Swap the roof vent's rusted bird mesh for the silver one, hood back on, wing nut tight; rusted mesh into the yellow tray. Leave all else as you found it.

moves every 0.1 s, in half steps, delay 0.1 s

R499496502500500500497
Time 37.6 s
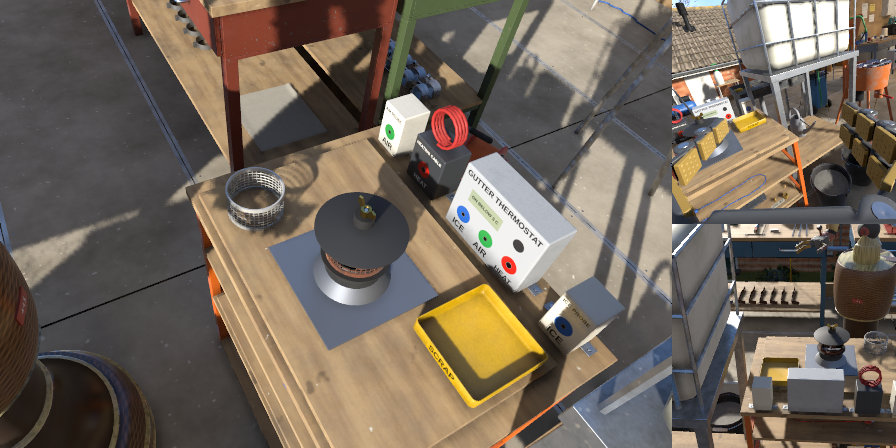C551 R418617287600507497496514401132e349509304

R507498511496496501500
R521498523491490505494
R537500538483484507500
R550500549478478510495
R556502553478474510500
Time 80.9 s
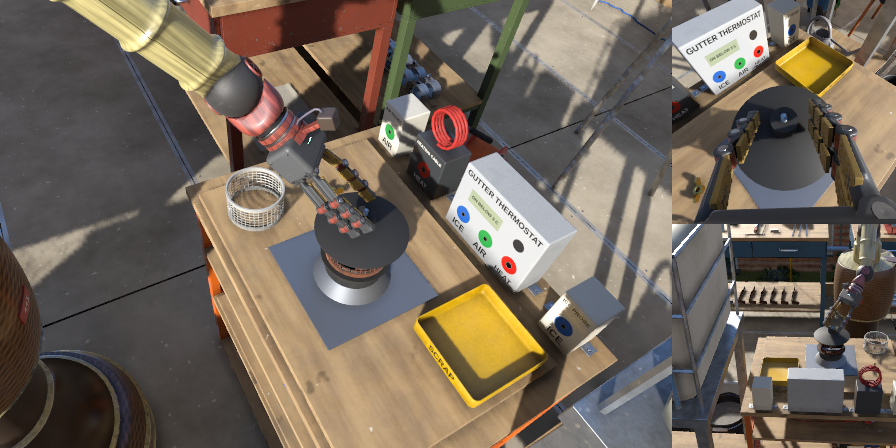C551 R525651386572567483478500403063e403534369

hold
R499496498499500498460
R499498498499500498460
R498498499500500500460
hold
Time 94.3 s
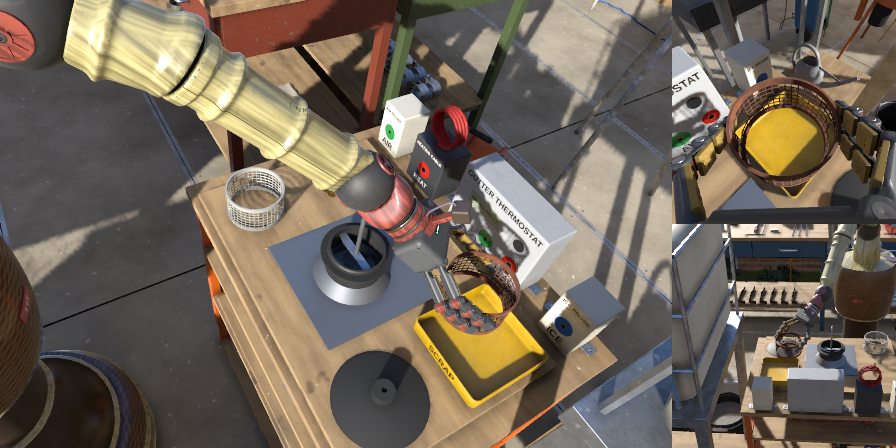C551 R576664353576561478472500404114e437562358

R534564472
R515548486
R501522498
R496502501499500498500
hold
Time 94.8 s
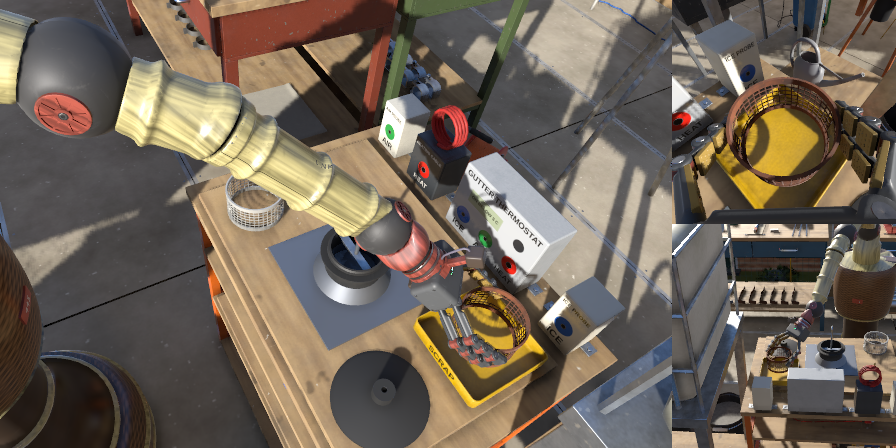C551 R582675349576561478472500404114e442574356

hold
R496500501
hold
R498504501
R502520499
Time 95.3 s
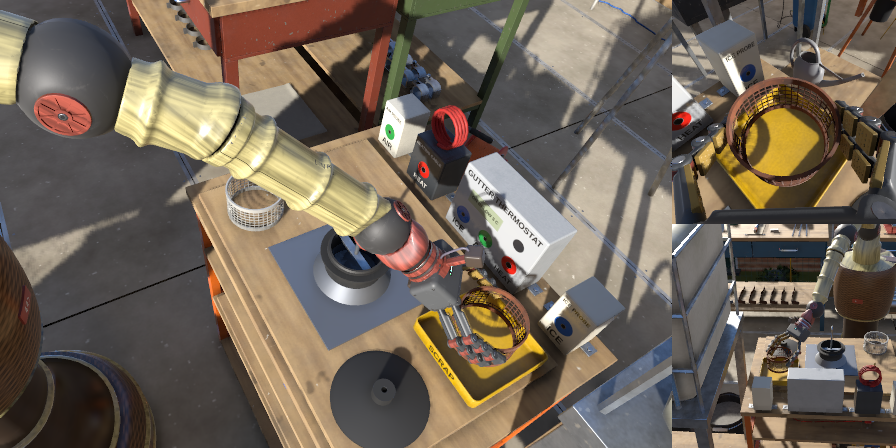C551 R582676349576561478472500404114e442574356

R504534499
R502540499
R498532501
R494518500
R496504499
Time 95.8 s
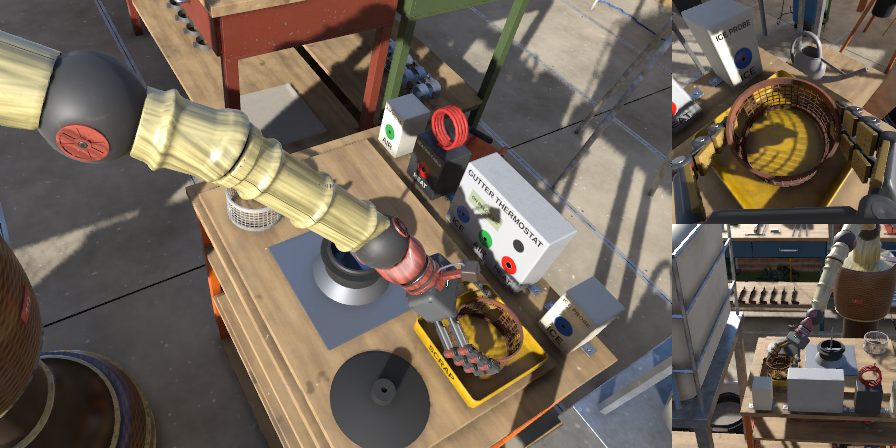C551 R583686349576561478472500404114e444583356

R496504499
R496506501500500500518
hold
hold
hold
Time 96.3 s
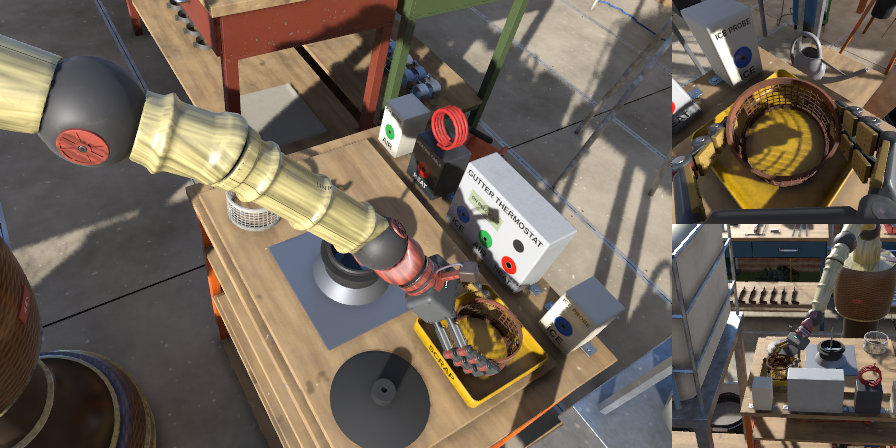C551 R583686349577560477472500404115e444584356

R496504499
hold
hold
hold
hold
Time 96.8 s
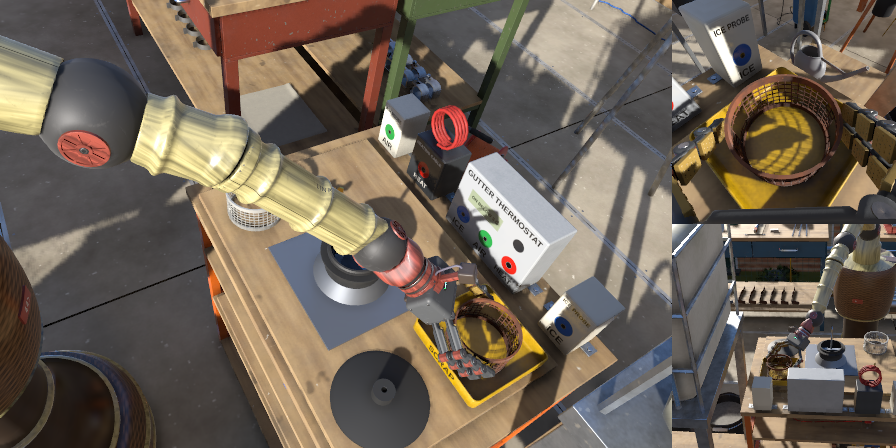C551 R583687349576560478472500404132e444584356

hold
hold
hold
R496494501
R494494502
hold
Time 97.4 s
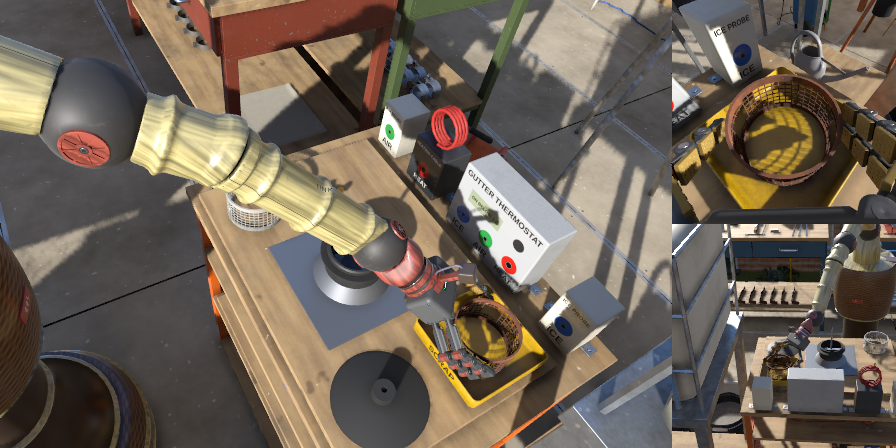C551 R583687349576560478472500404132e444584356

hold
hold
R486474502
R475450507
R468430511
R458432513
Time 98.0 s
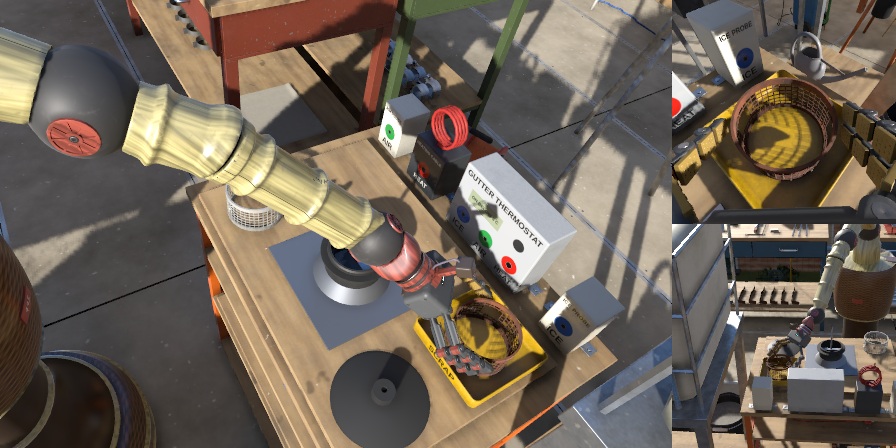C551 R579680351577560478472500404132e439576357

R446430523501496502500
R433428535501494502500
R424426541499494502500
R419430545499492502500
R417436545501492502500
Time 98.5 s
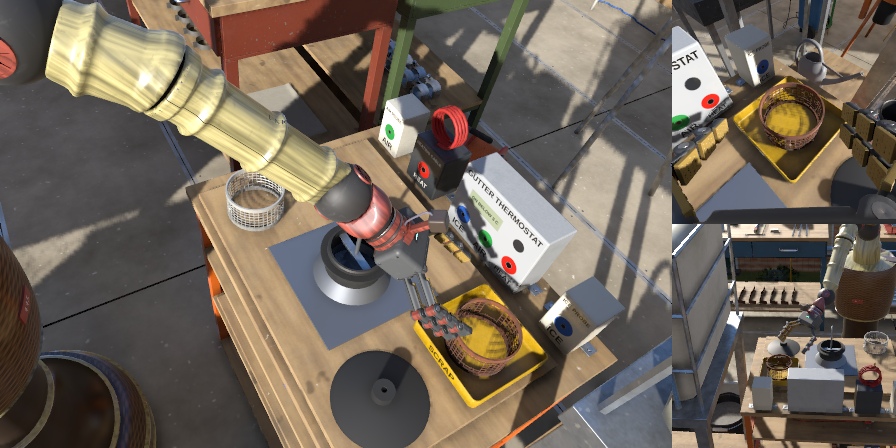C551 R563662359577561481476500403132e424555359

R416442548501492502500
R412454551501492502500
R408466552501494504500
R404480553501494504500
R404488557501492502500
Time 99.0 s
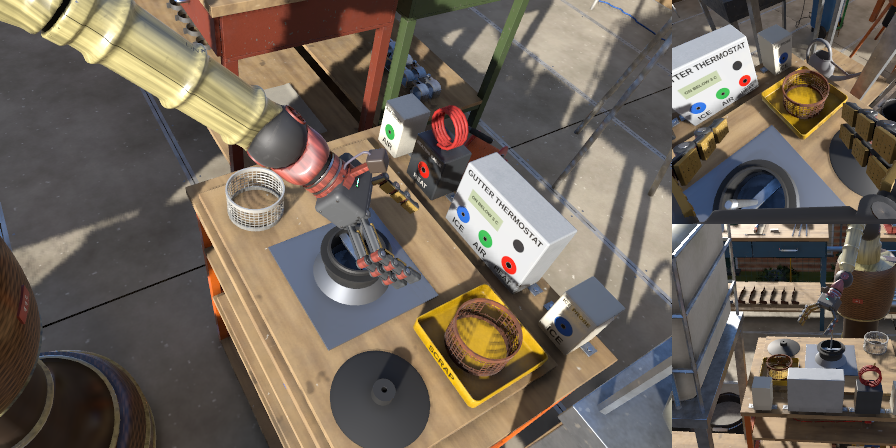C551 R539650373578561487483500401132e404541362

R401498556501490502500
R401502556501490502500
R403510553501492504500
R403516555501492504500
R405520555499492502500
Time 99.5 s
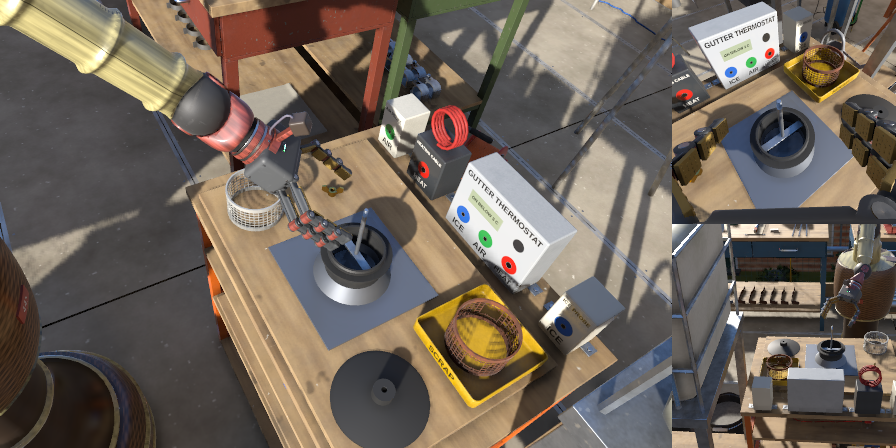C551 R513651388578562493491500400132e386537363

R405522555501492502500
R403524553501492502500
R403524553501490502500
R405526555501490504500
R407526554501490504500
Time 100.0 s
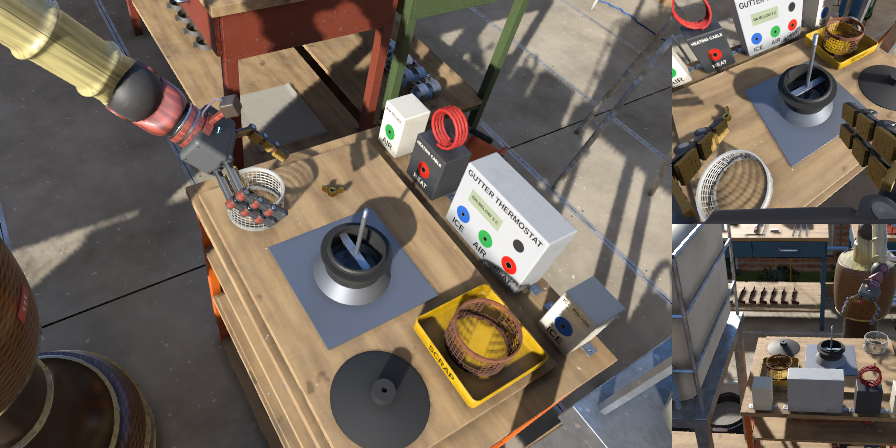C551 R487657403578563499499499400132e375536365

R407528556501490502500
R407530556501488502500
R417530553501490504500
R434530547
R463530531502496501500
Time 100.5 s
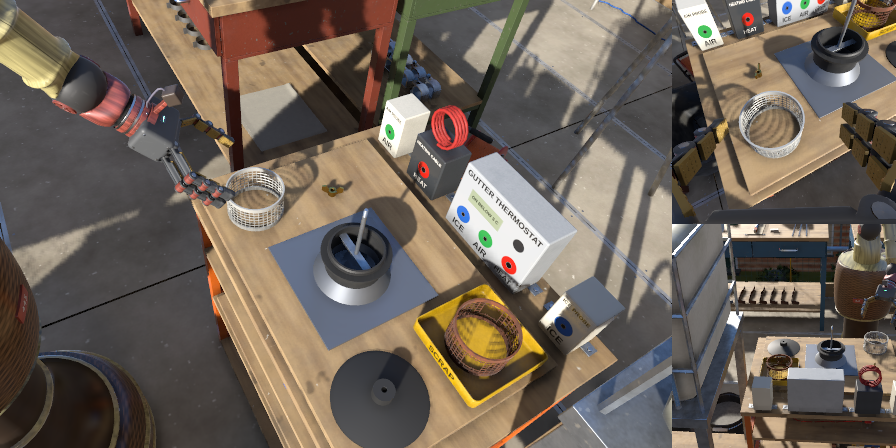C551 R466665416576564505507499400132e371535370

R492524517
R502512506
hold
hold
hold
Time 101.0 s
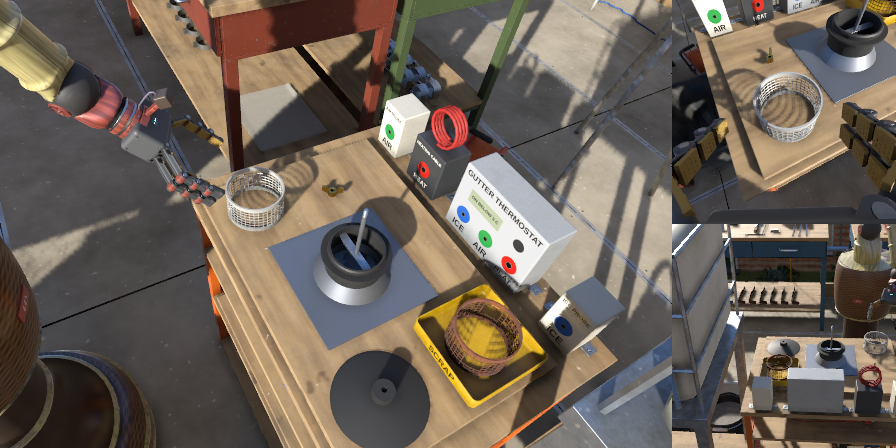C551 R462670421576565507509500400132e372538374

hold
R499498498
R501498498
R503498495
hold
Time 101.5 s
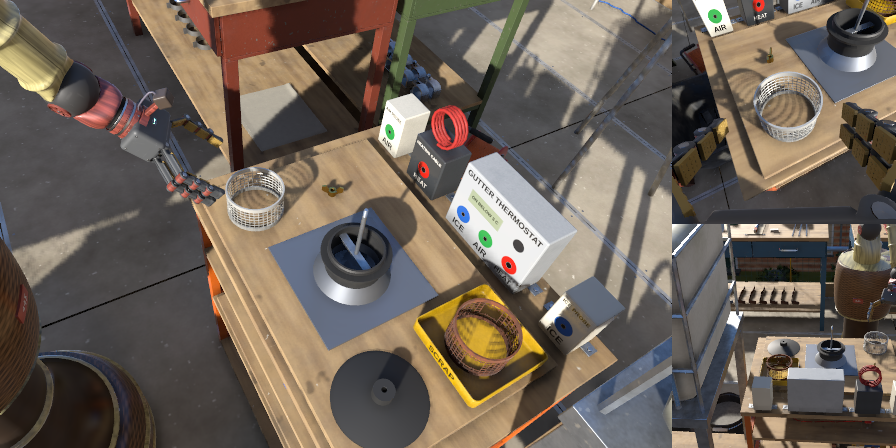C551 R462671421576565507509500400132e372538374

hold
hold
R511512495e523508517
R525528493
R540540495
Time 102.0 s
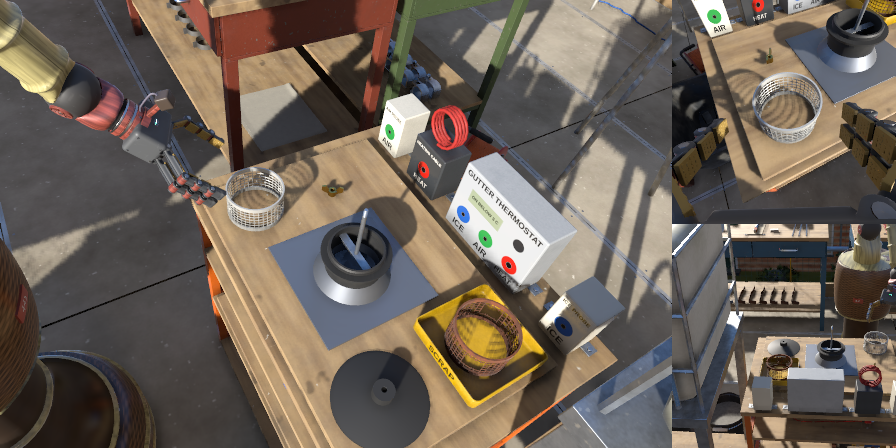C551 R464673421576565507509500400132e376540376

R546544496
R549542497
R546538500
R537532500
R527524499
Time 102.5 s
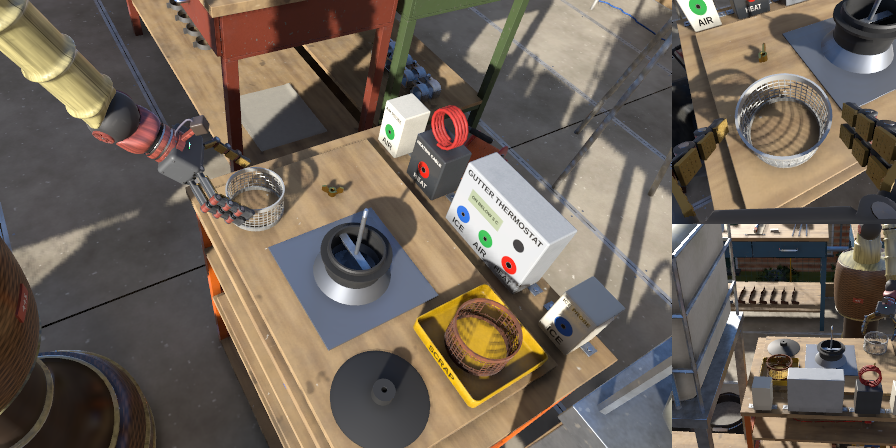C551 R477685421576565507509500400132e386550381

R514510498
hold
hold
R498496499500500500478
hold
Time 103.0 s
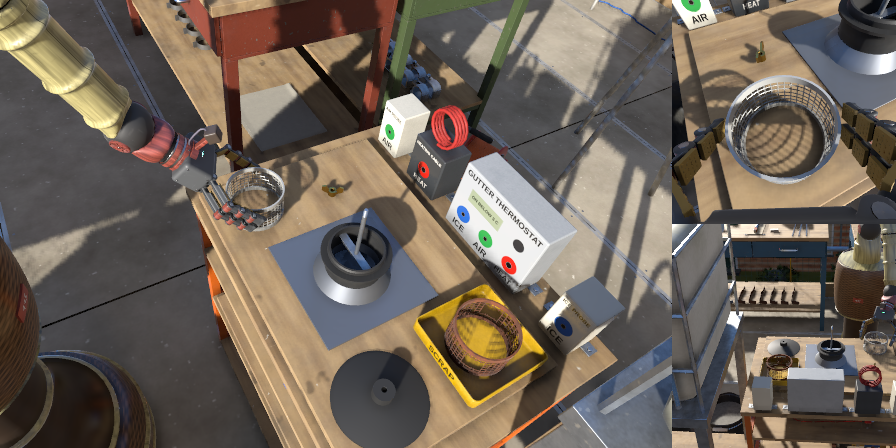C551 R480687421576565507509500400132e388552382

hold
hold
hold
hold
hold
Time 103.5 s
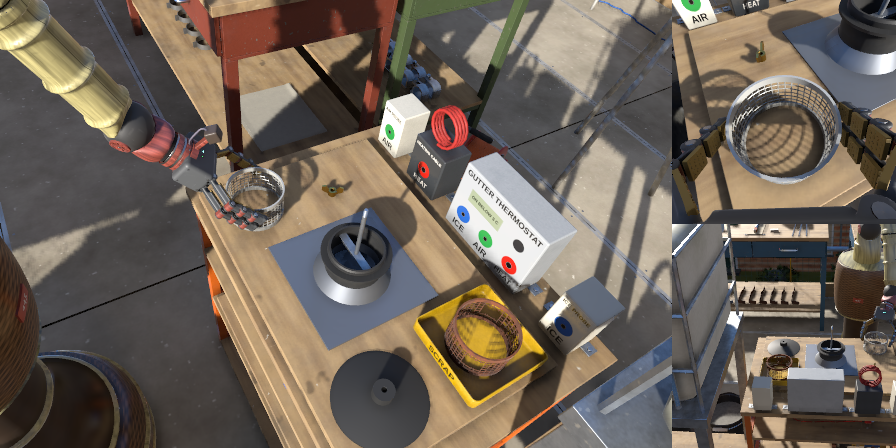C551 R480687421576565507509500400122e388552382

hold
hold
R499496498500500500494
hold
hold
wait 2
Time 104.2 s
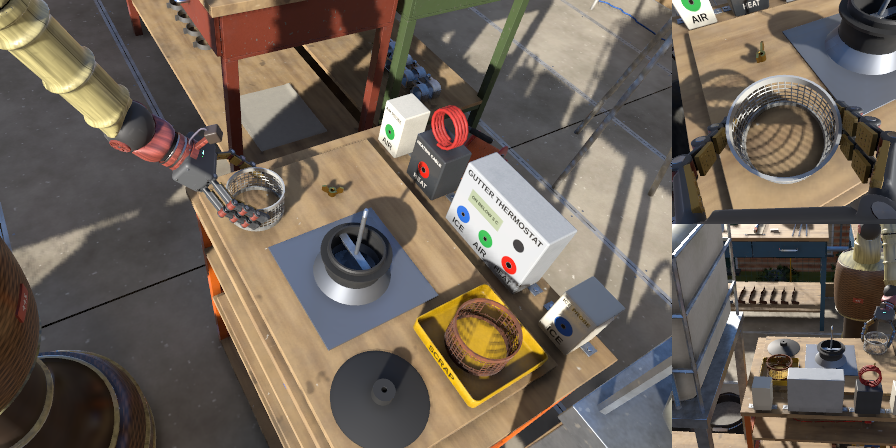C551 R480687421576565507509500400114e388552382

hold
hold
hold
R497494497
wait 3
R499476498
R503452495
R515432486500502500500
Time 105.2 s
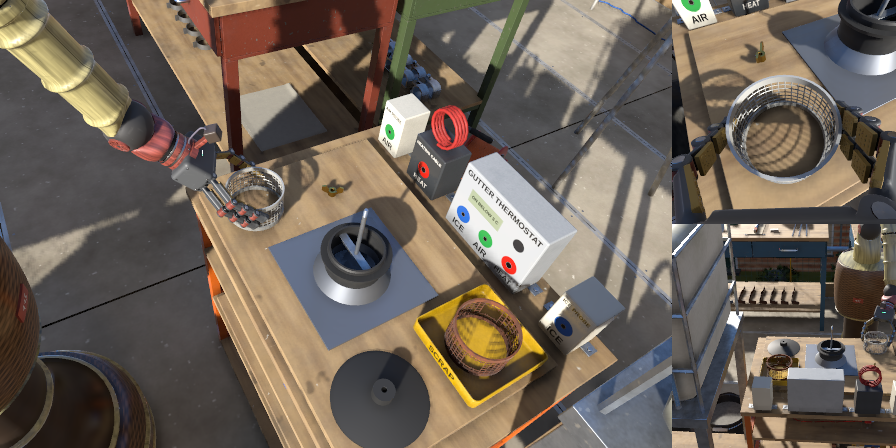C551 R480686421576565507509500400114e387551381

R527422476500504500500
R539414469500508500500
R544412465500512500500
R548412462500512500500
R549414460500512500500
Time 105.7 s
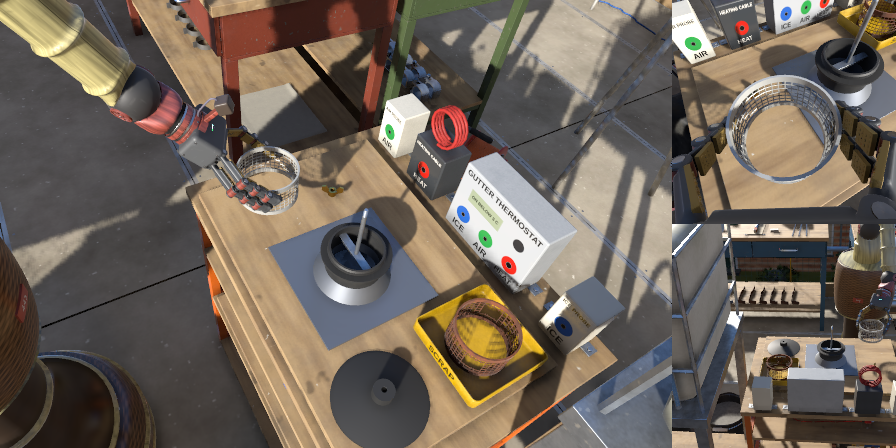C551 R489663414576565502503500400114e386533374

R551414459500510500500
R551414459499510498500
R553416457499512498500
R554422454498512501500
R561430450498512501500
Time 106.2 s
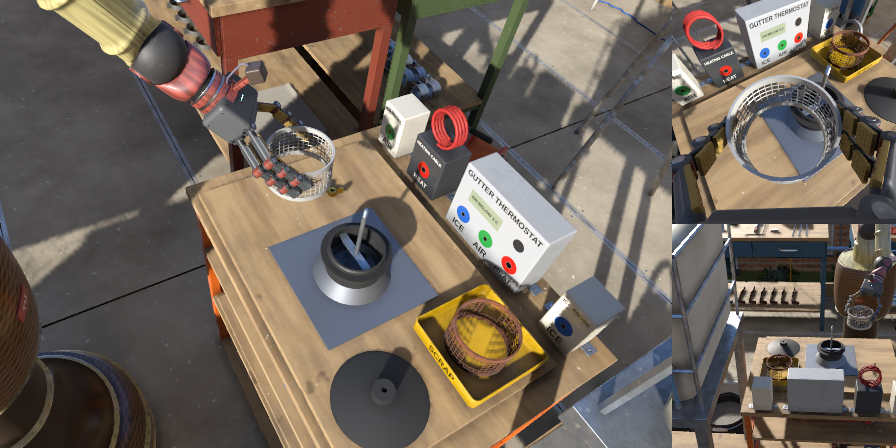C551 R503641404576565495493500400114e389520370

R565440449499512498500
R563466450499512498500
R558494453499510498500
R553530457499508498500
R547558460499508498500
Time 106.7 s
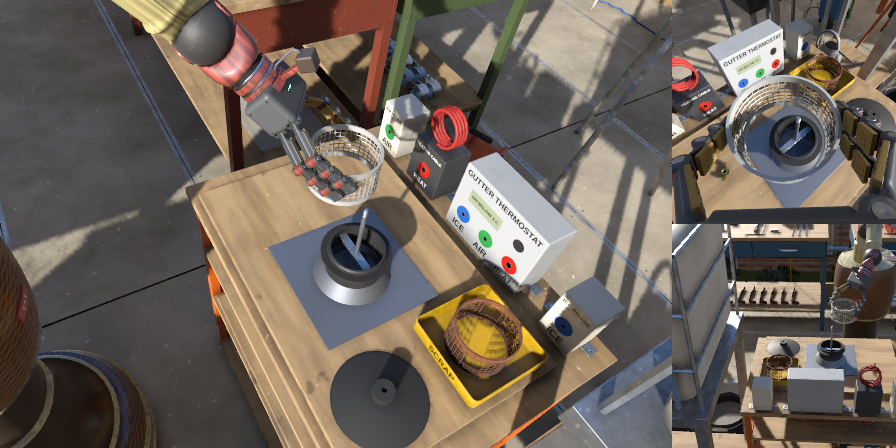C551 R519633392575565488484500401114e396517369

R537574467501508498500
R525580477501506498500
R509580487
R498578494500502500500
R495564497
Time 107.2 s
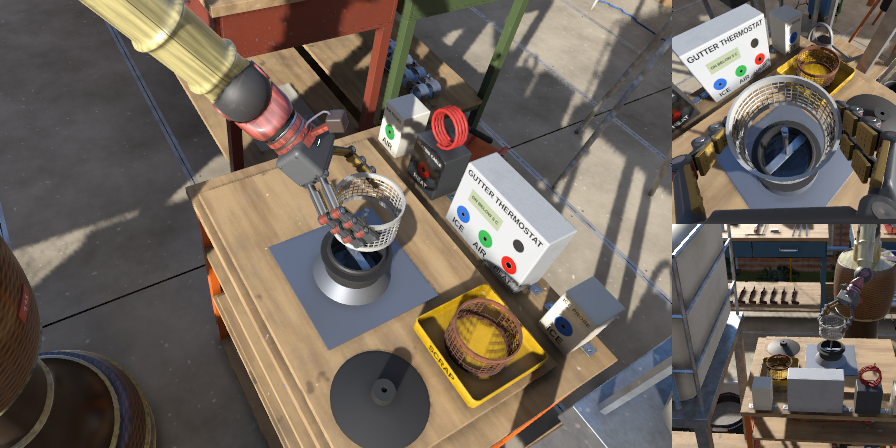C551 R529652385574565483478500402114e408533370

R496550499
R496526499
hold
hold
hold
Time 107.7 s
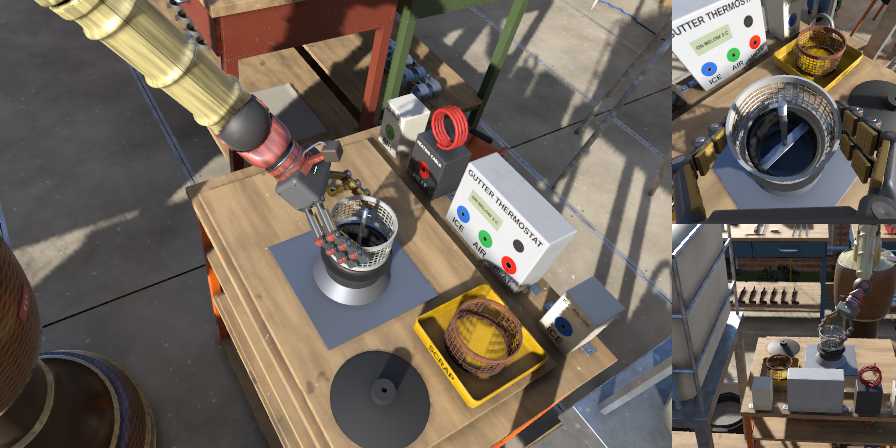C551 R528664385574565483478500403114e411541371

R499506498
R499516498
R499520496
R497516497
R497514497
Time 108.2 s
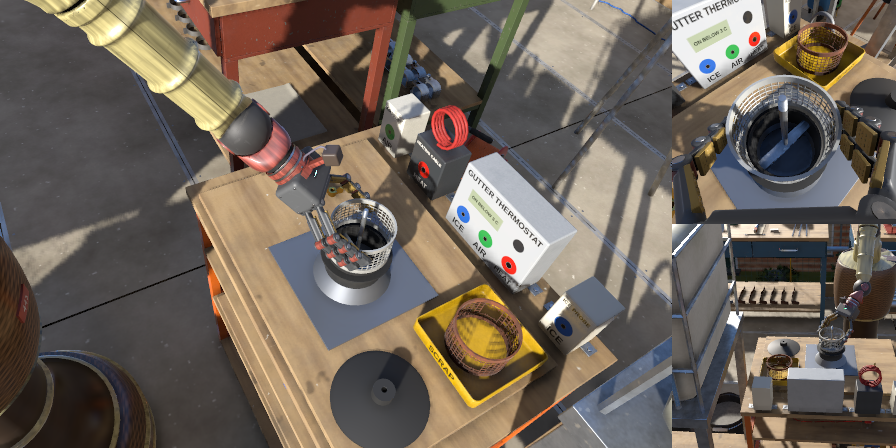C551 R528668385574565483478500403114e413544372

R498512499
hold
hold
hold
R499502496500500500518
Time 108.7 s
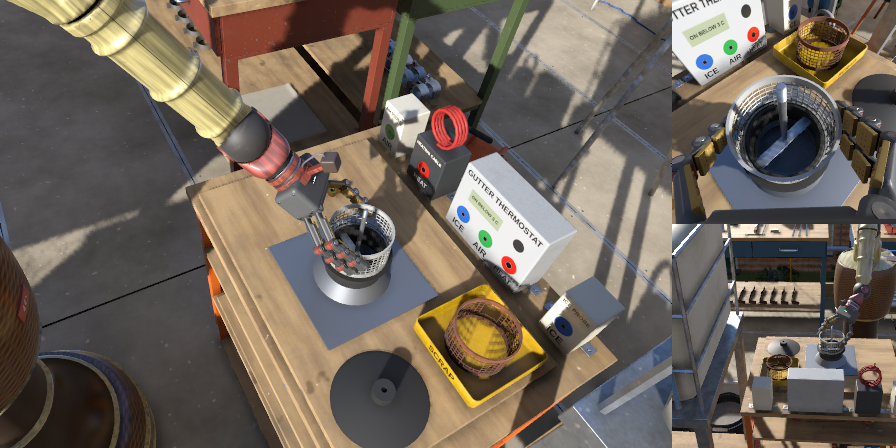C551 R528670385574565483478500403114e413546372

hold
hold
hold
R498498499
hold
hold
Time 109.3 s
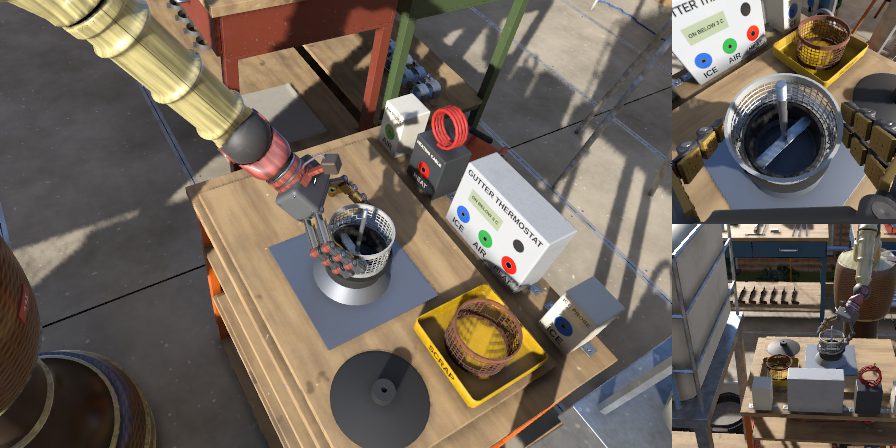C551 R528671385574565483478500403132e413546372

hold
R493486498
R485466500
R478446502
R472438503
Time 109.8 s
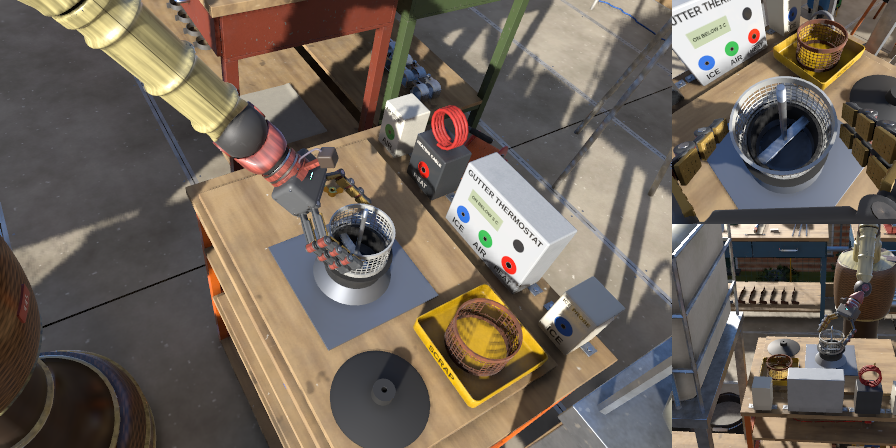C551 R526666386574565483478500403132e411543372

R463444493500504500500
R454454475500508500500
R444466453501510502494
R438478432501512502500
R446488413501512502486
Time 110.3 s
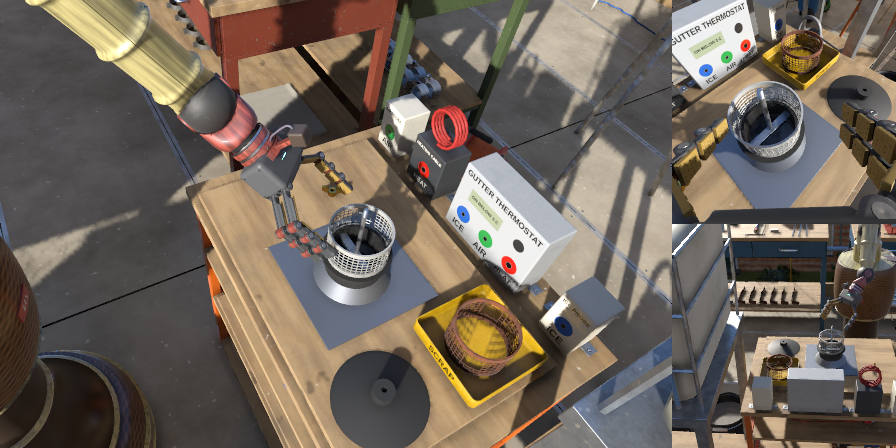C551 R514654379573565479473500404132e401531369

R461496403501514502500
R483498397500514500477
R499504395498514501500
R513514401499514502474
R525532410501514502500
